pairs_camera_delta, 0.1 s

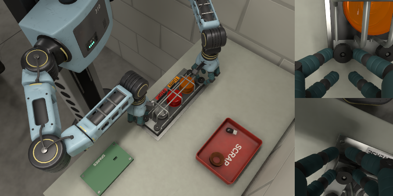R -28 68 977, 5 49 87, 33 -83 45, 7, tips 19 -14 130, 19 9 129, -19 19 131, -19 -18 131. L 230 -89 1051, 5 50 87, -74 -57 37, 23, tips 18 18 131, 19 -21 132, -19 -15 131, -19 14 131. Base. Camera 927, -5 -50 -87

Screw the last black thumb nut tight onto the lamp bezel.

R: position x=+1 y=+1 z=-1 rotation rx=-0.1 ry=+0.2 rz=+0.0 grip=-7 thumb thumb_x=+0 thumb_y=+7 thumb_z=-3 index index_x=+0 index_y=-9 index_z=-4 middle middle_x=+0 middle_y=-18 middle_z=-7 ring ring_x=+0 ring_y=+16 ring_z=-6 | L: position x=+1 y=+1 z=+0 rotation rx=+0.2 ry=+1.2 rz=+2.2 grip=-16 thumb thumb_x=+0 thumb_y=-5 thumb_z=-2 index index_x=+0 index_y=+11 index_z=-4 middle middle_x=+0 middle_y=+9 middle_z=-3 ring ring_x=+0 ring_y=-9 ring_z=-3 | base forward=+0 left=+0 turn_left=+0.0
